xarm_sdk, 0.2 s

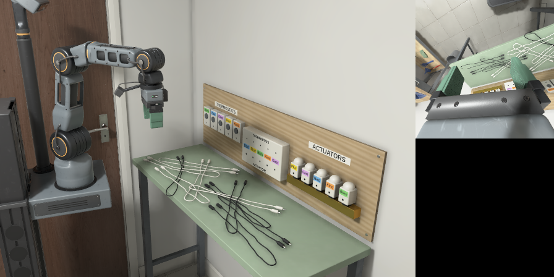R 319 -286 430, 0 0 -100, 0 100 0, 94. Base. Camera 78 -1542 837, 30 89 -35, 95 -32 0
arm.set_servo_cartesian([319.5, -286.0, 430.4, -180.0, 0.1, -180.0])
arm.set_gripper_position(850)
base.move(0.0, 0.0, 0.0)

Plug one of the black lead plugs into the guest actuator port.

arm.set_servo_cartesian([320.4, -286.4, 430.3, -180.0, 0.0, -180.0])
base.move(57.4, -1.2, -2.7)
